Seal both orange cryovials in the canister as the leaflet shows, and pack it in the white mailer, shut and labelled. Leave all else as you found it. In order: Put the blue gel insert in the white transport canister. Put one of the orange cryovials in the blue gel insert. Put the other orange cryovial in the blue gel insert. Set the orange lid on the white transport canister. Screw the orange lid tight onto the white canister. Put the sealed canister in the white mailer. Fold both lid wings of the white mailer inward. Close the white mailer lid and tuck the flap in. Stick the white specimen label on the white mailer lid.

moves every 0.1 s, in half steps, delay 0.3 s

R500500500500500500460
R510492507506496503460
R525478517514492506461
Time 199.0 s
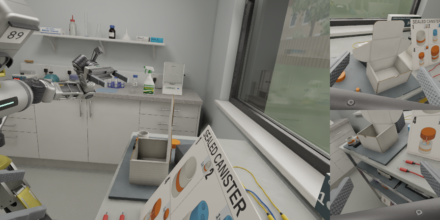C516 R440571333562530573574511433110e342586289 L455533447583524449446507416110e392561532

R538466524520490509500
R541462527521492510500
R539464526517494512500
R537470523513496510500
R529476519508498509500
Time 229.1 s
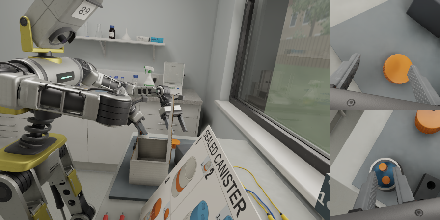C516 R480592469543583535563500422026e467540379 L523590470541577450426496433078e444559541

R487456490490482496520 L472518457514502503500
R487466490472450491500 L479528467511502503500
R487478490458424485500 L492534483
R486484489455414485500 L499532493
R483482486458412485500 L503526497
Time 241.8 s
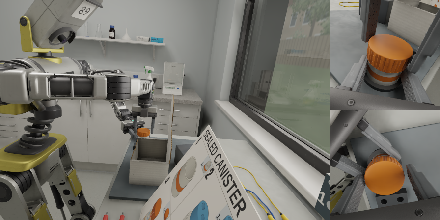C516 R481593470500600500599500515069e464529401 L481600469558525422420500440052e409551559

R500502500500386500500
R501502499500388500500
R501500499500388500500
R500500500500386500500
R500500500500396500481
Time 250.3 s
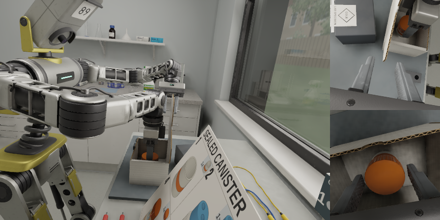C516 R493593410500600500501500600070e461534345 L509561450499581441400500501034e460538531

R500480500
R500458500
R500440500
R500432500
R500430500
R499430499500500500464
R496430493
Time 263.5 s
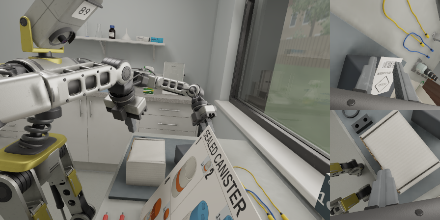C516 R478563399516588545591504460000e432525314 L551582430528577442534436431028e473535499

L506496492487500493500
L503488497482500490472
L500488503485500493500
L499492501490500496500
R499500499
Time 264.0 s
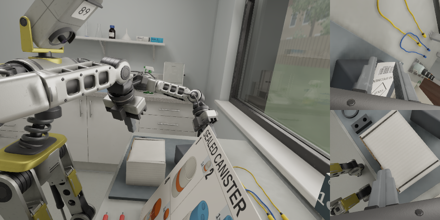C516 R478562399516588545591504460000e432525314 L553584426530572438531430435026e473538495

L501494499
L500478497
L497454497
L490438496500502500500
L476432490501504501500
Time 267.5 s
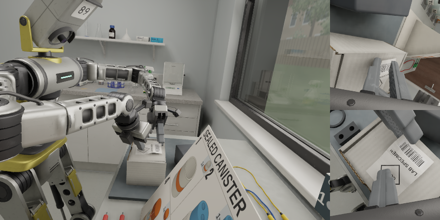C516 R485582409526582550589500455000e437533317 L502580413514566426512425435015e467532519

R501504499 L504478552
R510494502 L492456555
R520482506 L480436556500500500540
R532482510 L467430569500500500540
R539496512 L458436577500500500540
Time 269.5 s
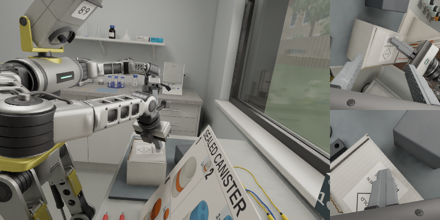C516 R500581412526583550589499455000e446534325 L493559443513567427512426434070e448526545

R448422458500500500540
R445430458500500500530
R449442465
R459456473
R471468481
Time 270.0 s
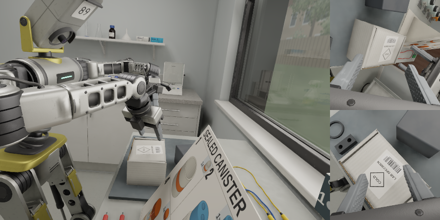C516 R491567404526583550589500454070e438528318 L493559443513567427512426434070e448526545

R485484490
hold
hold
hold
hold
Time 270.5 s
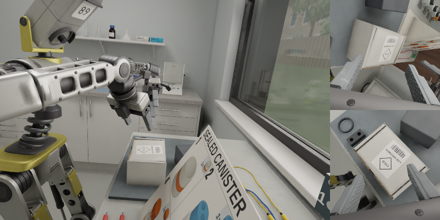C516 R483558399526583550589500454070e429525312 L493559443513567427512426434070e448526545

R500500500
hold
hold
hold
hold
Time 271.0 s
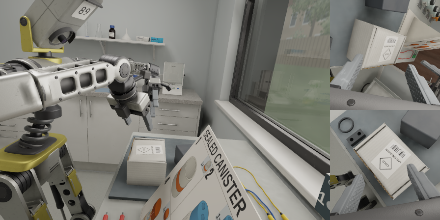C516 R484558399526583550589500455070e430525312 L493559443513567427512426434070e448526545

hold
hold
hold
hold
hold
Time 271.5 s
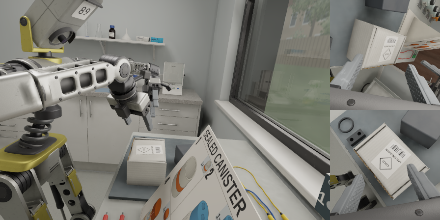C516 R484558399526583550589500455070e430525312 L493559443513567427512426434070e448526545

done
